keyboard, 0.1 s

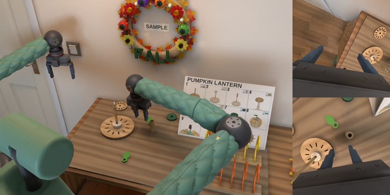R -66 895 1131, 7 99 11, 84 0 -54, 46. L -480 758 1327, 0 100 0, 99 0 -17, 110. Camera 1022, -3 57 82, 100 5 0

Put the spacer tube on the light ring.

R> d13 w3 k2 j1
